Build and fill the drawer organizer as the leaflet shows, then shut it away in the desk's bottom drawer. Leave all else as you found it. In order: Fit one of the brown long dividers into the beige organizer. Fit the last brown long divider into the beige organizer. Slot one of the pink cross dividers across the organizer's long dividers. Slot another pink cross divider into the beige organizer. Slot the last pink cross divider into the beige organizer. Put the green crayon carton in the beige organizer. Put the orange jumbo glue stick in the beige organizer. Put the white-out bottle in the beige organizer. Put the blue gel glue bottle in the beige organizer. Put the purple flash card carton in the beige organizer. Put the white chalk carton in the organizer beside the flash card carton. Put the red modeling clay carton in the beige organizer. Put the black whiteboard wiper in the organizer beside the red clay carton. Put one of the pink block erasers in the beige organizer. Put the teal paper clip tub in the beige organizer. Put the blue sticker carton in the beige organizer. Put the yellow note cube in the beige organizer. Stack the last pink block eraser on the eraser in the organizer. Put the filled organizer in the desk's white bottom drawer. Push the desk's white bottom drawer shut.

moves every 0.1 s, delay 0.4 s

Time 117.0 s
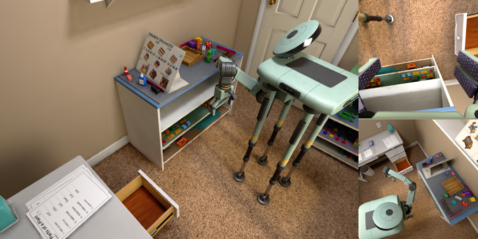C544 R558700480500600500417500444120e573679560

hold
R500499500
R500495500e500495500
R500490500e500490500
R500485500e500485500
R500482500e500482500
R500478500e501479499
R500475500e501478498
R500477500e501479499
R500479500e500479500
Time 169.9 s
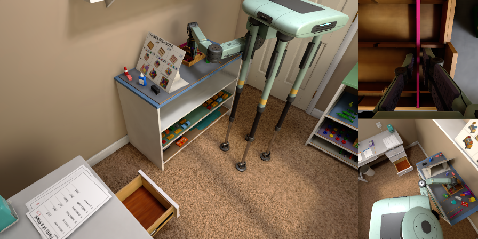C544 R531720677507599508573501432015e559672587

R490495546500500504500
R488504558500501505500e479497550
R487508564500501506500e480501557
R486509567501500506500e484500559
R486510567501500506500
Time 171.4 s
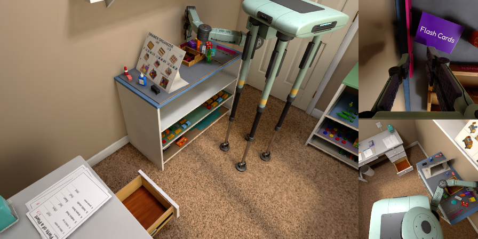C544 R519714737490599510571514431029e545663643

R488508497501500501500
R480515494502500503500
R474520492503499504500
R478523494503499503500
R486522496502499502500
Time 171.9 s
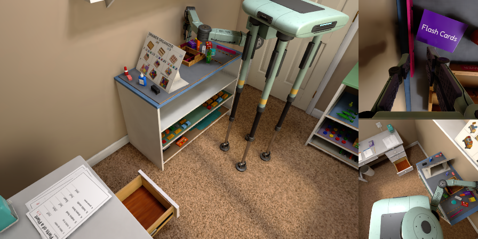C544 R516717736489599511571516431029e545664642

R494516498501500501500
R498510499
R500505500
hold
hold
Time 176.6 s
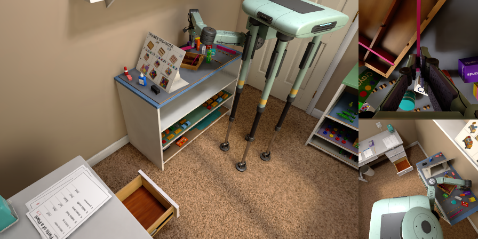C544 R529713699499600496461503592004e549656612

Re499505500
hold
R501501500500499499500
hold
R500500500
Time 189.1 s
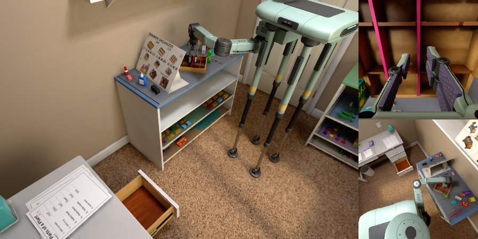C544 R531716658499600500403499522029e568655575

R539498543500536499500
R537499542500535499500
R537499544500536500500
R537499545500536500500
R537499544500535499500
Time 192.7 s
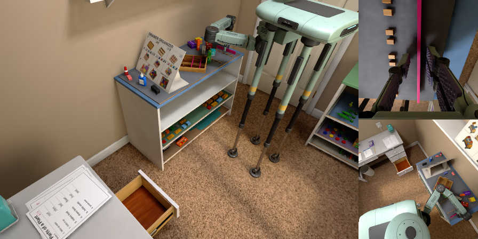C544 R606728717501600500566500575025e558664640

hold
hold
hold
hold
R495488497500502500500
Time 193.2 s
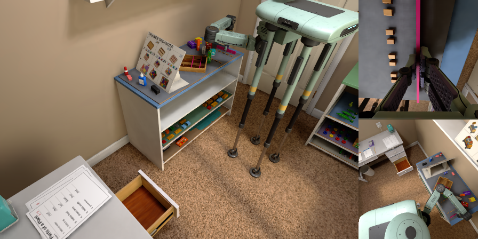C544 R606728717501600500566500575004e558664640

R487475492500504500500
R474466483501507500500
R462464475500510500500
R456463472500512500500
R457464473499512501500
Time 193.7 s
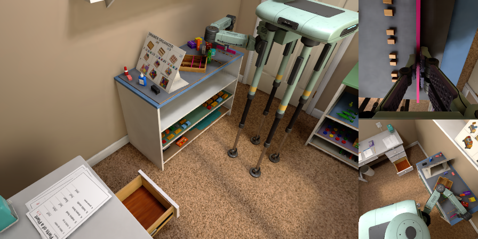C544 R604723716500600500568500573004e558662637

R456464473499512501500
R457465473499512500500e505482463
R456467472500516500500e507482464
R453471470500521501500e509482464
R452485470500522501500e509489465
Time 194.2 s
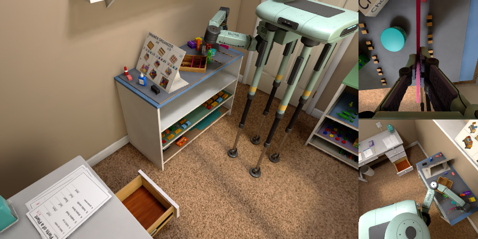C544 R584705703500600501580499560004e557655615

R451499469500522501500e507501468
R452514470500518501500
R451524469500515500500
R453528470500513500500
R453528470500513501500
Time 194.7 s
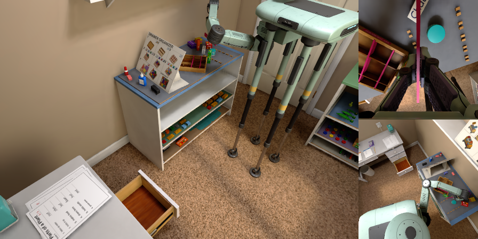C544 R560692688500600502595499530004e561649596

R453528471500513501500
R453528471500512501500
R455526472500512501500
R462522476501510501500
R472517482500507501500
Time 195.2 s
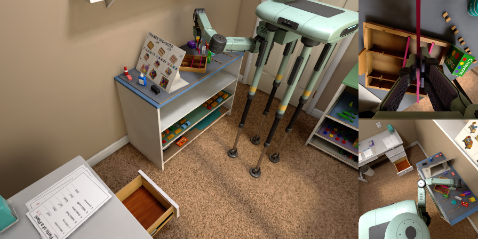C544 R534704671501600502600499503004e562660585

R483511490500505501500
R492505496
hold
hold
hold
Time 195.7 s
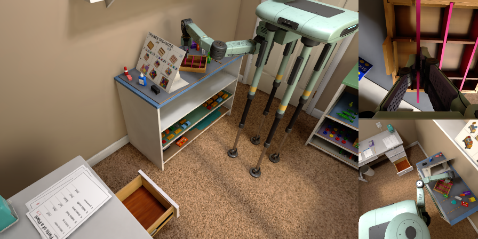C544 R514716659501600502599499485004e563666582

hold
hold
R500499502
hold
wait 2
R500503500
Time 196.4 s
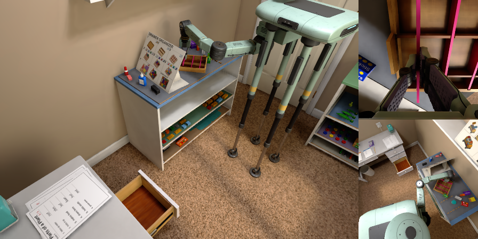C544 R513717658500600503599500484004e563666582

R500505500501500500500
R500507500
R500506499
R500505499
R500503498
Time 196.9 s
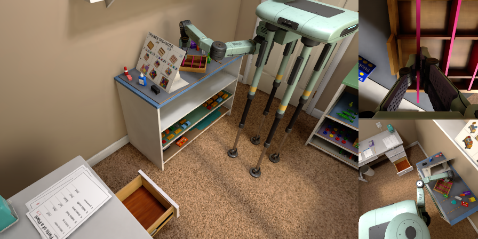C544 R513718659500600503599500484004e563667582

hold
R500501499
R500502499499499500500
R500503500498499500500
R500503501498500500500
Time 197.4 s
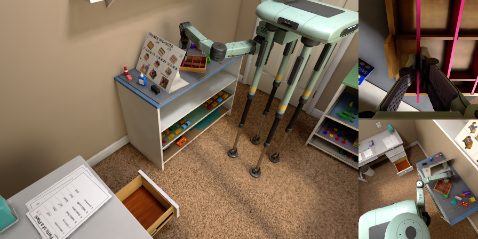C544 R513719658500600503599500483004e563668581

R500503501498500500500
R500502501
hold
hold
R500502500
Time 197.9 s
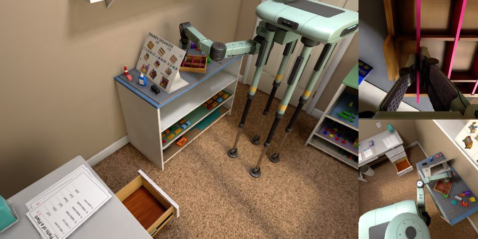C544 R513721658500600501599500484004e563668583

R500505500
R500509500
R500512500
R500511500
R500508500
hold
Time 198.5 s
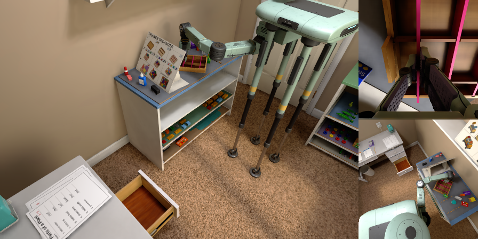C544 R513722659500600500599500484004e562669583

hold
hold
hold
R500501500500500500511
hold
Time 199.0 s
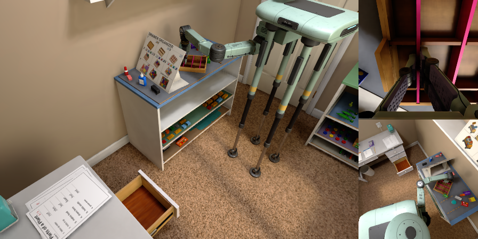C544 R513726659500600500599500484004e562670583

hold
hold
hold
hold
hold
hold
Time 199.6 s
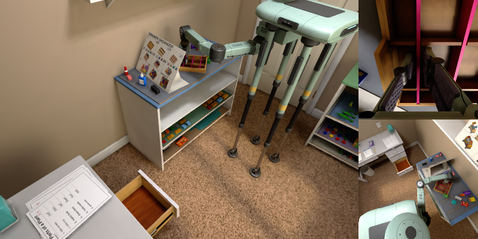C544 R513727659500600500599500484017e562671583

R502488500
R506475501
R521464505
R536459509500501500534
R546457511500502500500
R550459511500503499500e508466494
R554467512500506499500e508467496
R557477514500509499500e505480499
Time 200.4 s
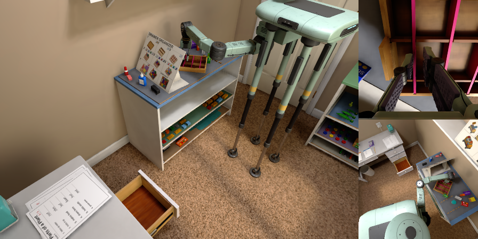C544 R521713660499600500599501483017e564664581

R558492514500510499500e501494501
R555505513500509499500
R542510510500506499500
R527509507500504499500
R514506504
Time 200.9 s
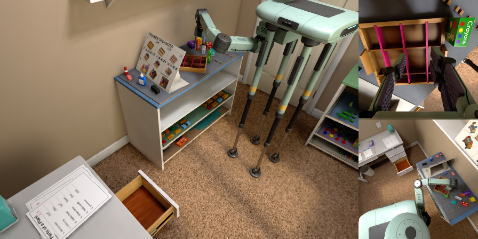C544 R547698666499600500596501473051e567651579

hold
hold
R500500500
R500502500500499499500
R501509499500495499500
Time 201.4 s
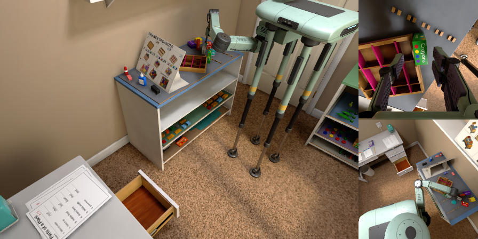C544 R563702670499600500594501465051e566652580

R502517499500491500500
R502522499500492500500
R501522499500495500500
R500516500
R500510500
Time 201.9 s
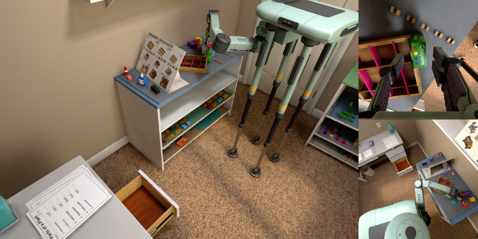C544 R564707670500600500596500473051e566653580

hold
hold
hold
R500500500500500500466
hold
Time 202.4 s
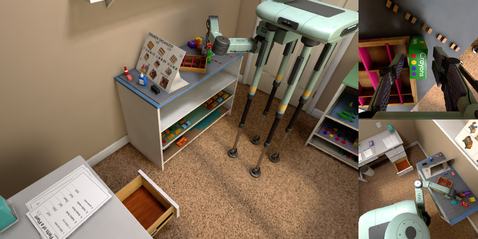C544 R564713670500600500597500476051e566657579

hold
hold
hold
hold
hold
hold
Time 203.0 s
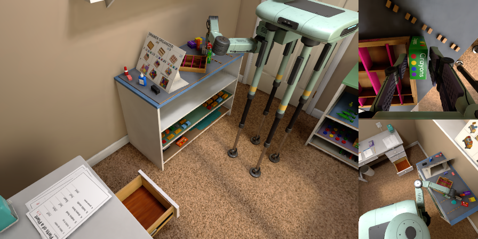C544 R564713670500600500597500476027e566657579

hold
hold
hold
hold
R500494500
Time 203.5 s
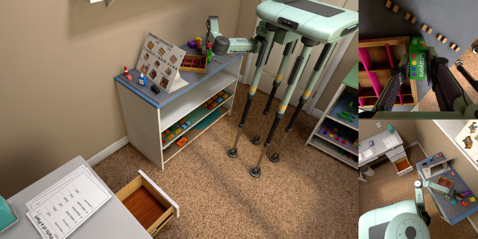C544 R564713670500600500597500476025e566657579

R500486500
R499473499500501500500
R497462497500503500500
R491453494500509500500
R484451489500516500500
R477453484500524500500e510479494
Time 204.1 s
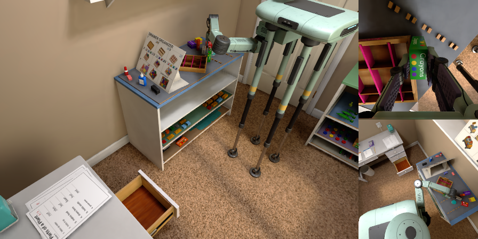C544 R564705669500600500597500475025e566654579

R471459480499530500500e511479492
R467475477499533500500e511484491
R464495475500534500500e508498488
R462516474500534500500e507505486
R460530473500535501500e503516486
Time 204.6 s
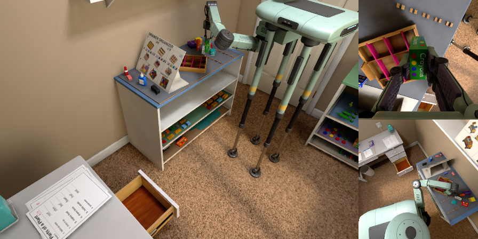C544 R552681662500600500579500439025e570644577

R459535472500536501500e504514486
R460533473500535501500e503513489
R463528474500533501500e500516493
R467524477500531501500
R476518483500523501500
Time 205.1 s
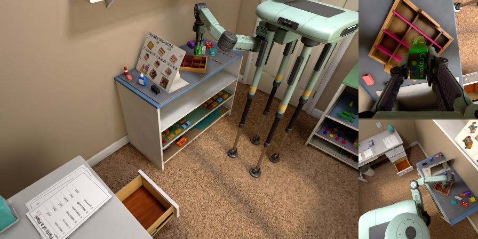C544 R531692647501600500526500404025e573647570

R485511490500514501500
R493505495499507501500
R498501499
R500500500500500500500
hold
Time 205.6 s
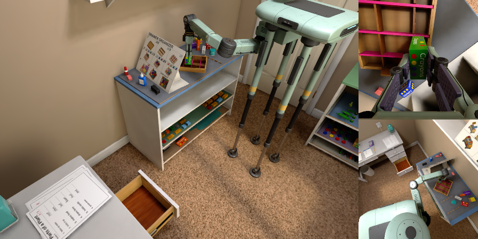C544 R518702638500600500486501401025e573655567

R500501500
R500508500
R499515499
R499518499
R500517500
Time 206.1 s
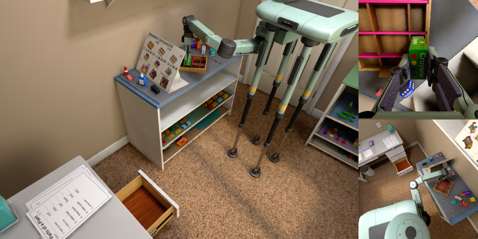C544 R518702638500600500484500401025e573655567

R501513500
R500508500
hold
R500501500500500500511
hold
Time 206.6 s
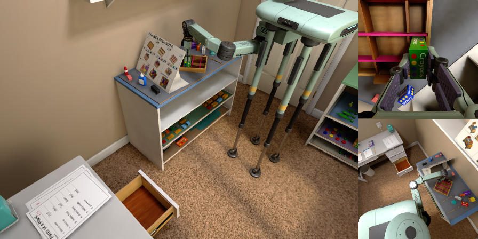C544 R518710638500600500484500401025e573659566

hold
hold
hold
hold
R500493500500500500515
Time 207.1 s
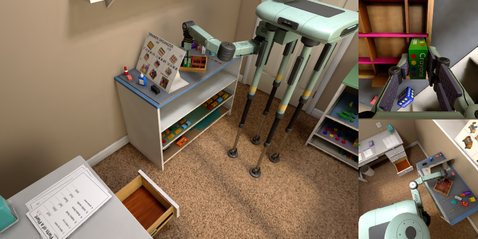C544 R518711638500600500484500401037e573660566

R500485500
R501474503
R503468509
R507473524
R512485540
R517496554
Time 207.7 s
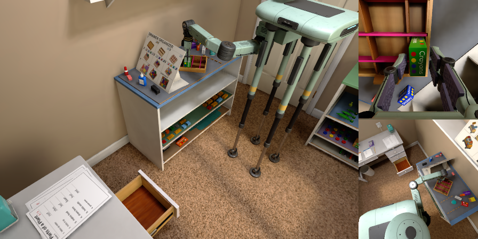C544 R518705638500600500484500401052e573657567

R519502562
R520504566
R520504566
R520503566
R521504567
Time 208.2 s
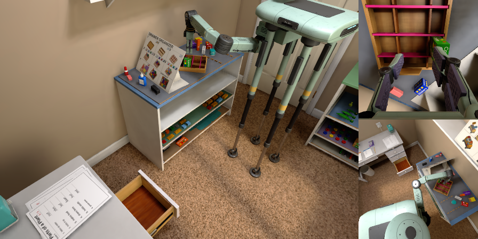C544 R525698661500600500484500401052e566652581

R520504565
R520504567
R519504563
R517503556
R512502540
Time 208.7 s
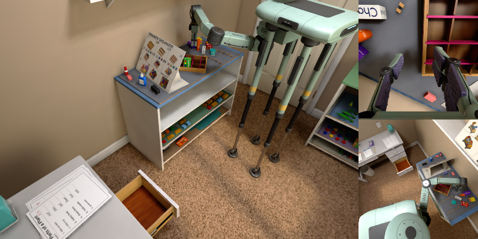C544 R535700692500600499484499401052e558651609

R507502525
R502501511
hold
R500500500
hold
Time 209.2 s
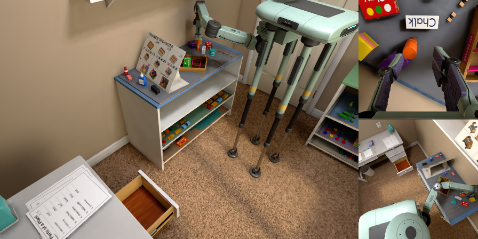C544 R544702721500600499484499401052e559651633

hold
hold
hold
R499500499
hold
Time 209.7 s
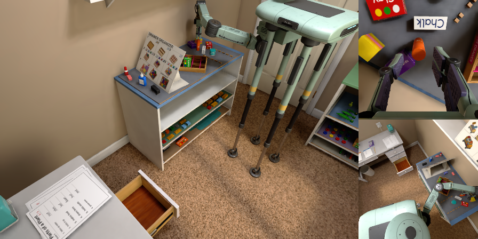C544 R544702722500600500484500401052e559651634

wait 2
R501509500
R502518500
R501522500
R500519500
R500514500
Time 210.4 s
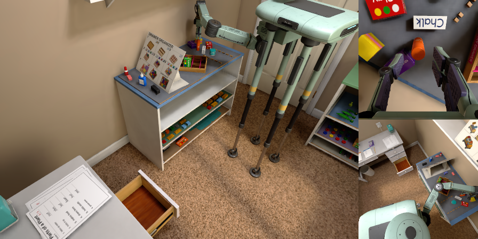C544 R544703722500600500484500401052e559652633

R500509499
R500504500
hold
hold
R500500500500500500466
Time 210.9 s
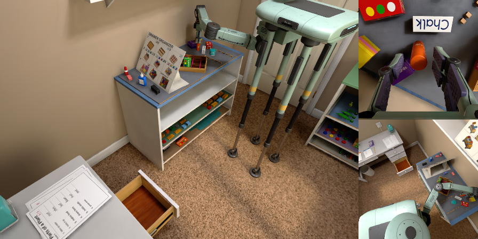C544 R544712722500600500484500401052e558656633

hold
hold
hold
hold
hold
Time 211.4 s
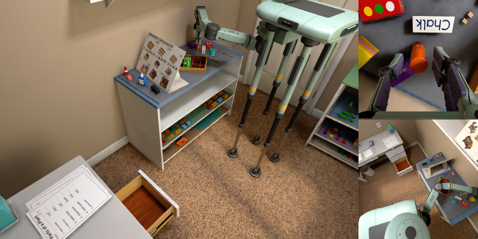C544 R544712722500600500484500401045e558656633

hold
hold
hold
hold
hold
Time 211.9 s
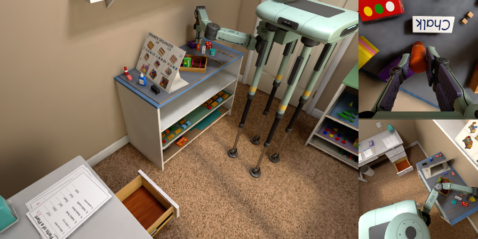C544 R544712722500600500484500401027e558656633

hold
R500490487
R501480472
R501476456
R502478444
R502479438
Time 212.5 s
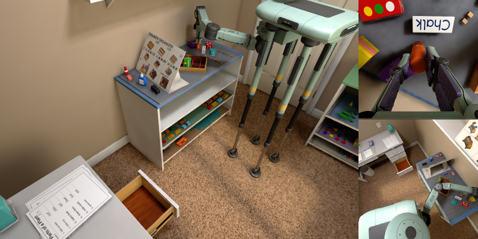C544 R544711720500600500484500401026e558655631

R502479436
R502482438
R501486439
R501494436
R501502435
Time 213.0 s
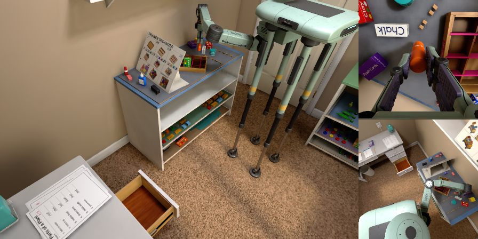C544 R545698688499600501484501401026e560649602

R502508435
R502510438
R502510440
R501509447e533501461
R501507462e528489474
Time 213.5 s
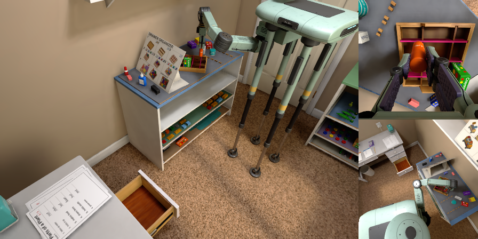C544 R546698655500600501484500401026e571651572

R501504477e518490486
R500501489
hold
hold
hold
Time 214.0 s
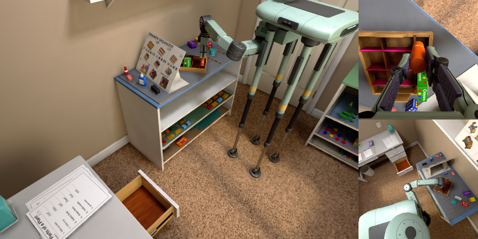C544 R547701634500600500484500401026e586652553

R500509500
R499517500
R499520500
R499516499
R500512499
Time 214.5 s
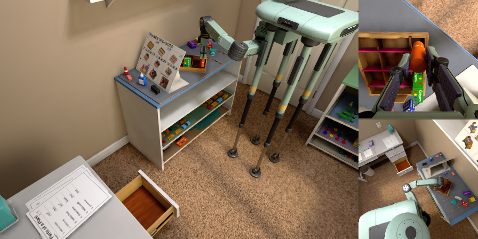C544 R546702633500600500484500401026e586652553

R500508500
hold
R500501500500499500511
hold
R500500500500500500500
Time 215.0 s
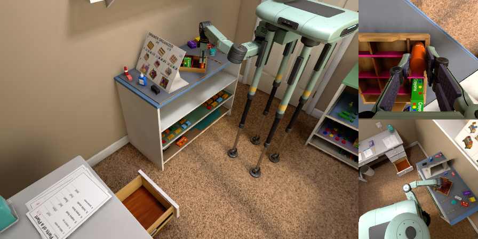C544 R546711633500600500484500401026e586656552

hold
hold
hold
hold
hold
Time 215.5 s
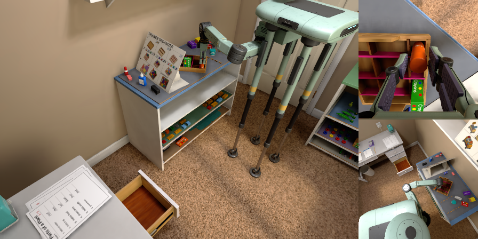C544 R546711633500600500485500401037e586656552

R503488499
R508475499
R522464497
R537460494
R547463493
R551469493
R545478494
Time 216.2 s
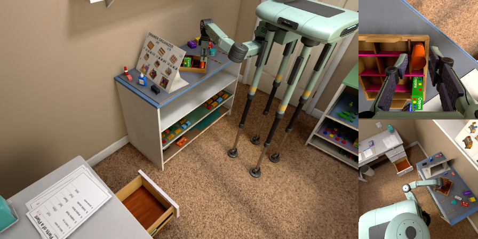C544 R553699632500600500485500401037e589652551

R536485494e514498492
R520492497e505503496
R507498499
hold
hold
